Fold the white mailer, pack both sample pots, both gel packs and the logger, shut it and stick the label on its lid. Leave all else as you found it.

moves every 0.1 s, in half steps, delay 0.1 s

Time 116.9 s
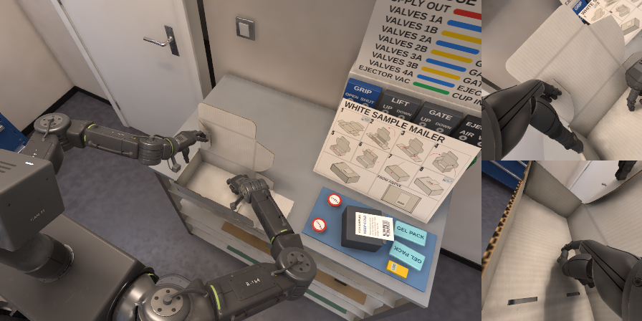C557 R486752380498600503450497586000t527566579i525594601m504533553r492532549l482531546e523687293 L453713402518596521438528426081t512510603i519411604m503410605r489409603l476412586e356670390

L449494481489512494500
Ri499488504 L424490481483518494500i500497499
L411486487479524492500i499498499
L409482503476526496500
L410476518474526497500i499500500
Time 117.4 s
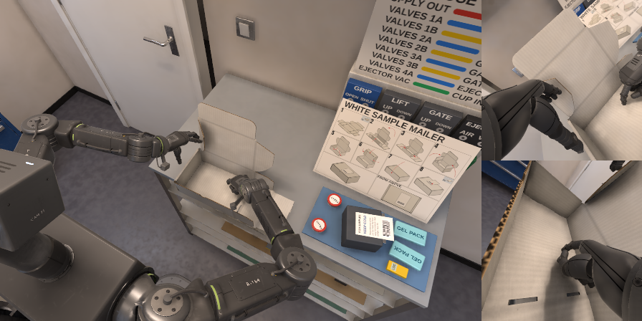C557 R486752380498600503450497586000t527566579i524594601m504533553r492532549l482531546e523687293 L445711400521597514434525429081t512510603i519409603m503410605r489409603l476412586e344669388

Ri499487504 L417466534470522493500i499500500
L426458545469516491500i499501500
L448464538476508491500
Ri499487504 L471476526
Ri499487504
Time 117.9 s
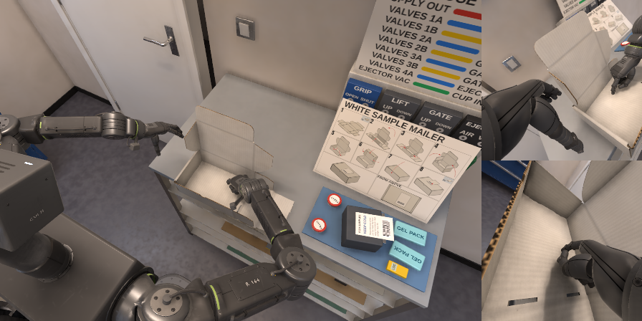C557 R486752380498600503450496586000t527566579i524593601m504533553r492532549l482531546e523687293 L429706405526596492425515435081t512510603i517411604m503410605r489409603l476412586e326660381

Ri499487504
hold
Ri499486504
hold
hold
hold
hold
hold
Ri499486504
hold
hold
hold
hold
Ri499485504
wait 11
R499492496 L472508477492510499500t500494501i500504501m500502500r500502500l500501501
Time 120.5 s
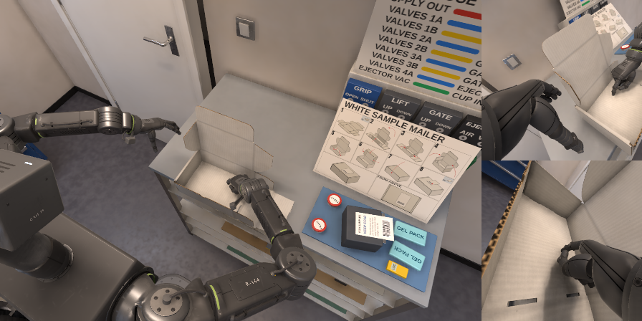C557 R486752380498600503450496586000t527566579i524593602m504533553r492532549l481531546e523687293 L428704407527596490425514435081t512510603i517411604m503410605r489409603l476412586e325660380

R498468499 L451516454485518499500t500488501i500512501m500508499r500508500l500505503
R495446502 L465520432488524509500t500485501i500516501m500512500r500512500l501509504e473490482
R495426502 L505518417498528518500t500487500i500513500m500512500r500510499l501509504
R502408490499506497500i500505499 L548520415510530525500t500488500i500512500m500513500r500511499l500508503
R515394478498514499500i500510498 L579526424516532527500t500494500i500506500m500512500r500511500l500508502
